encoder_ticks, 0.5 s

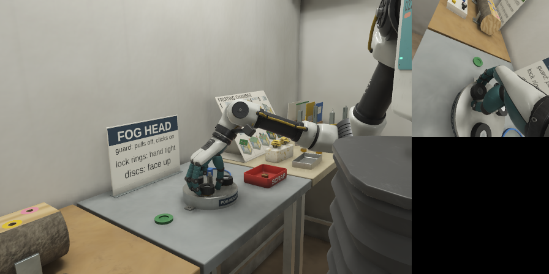R joints 4 31 109 50 -78 -27, 439 -304 914, -1 -1 -100, 78 62 -1, 47, tips 15 16 124, 24 78 125, 6 78 125, -10 40 65, -22 39 58. Torso joints 434. Camera 228 472 1234, 26 -94 -21, -97 -26 -3
2096,2406,3288,2615,1164,1738,47,15,16,124,24,78,125,6,78,125,-10,40,65,-22,39,58,434

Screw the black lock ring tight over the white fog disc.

2256,2393,3106,2810,919,1276,47,15,16,124,23,78,125,6,78,125,-10,40,65,-22,39,59,434
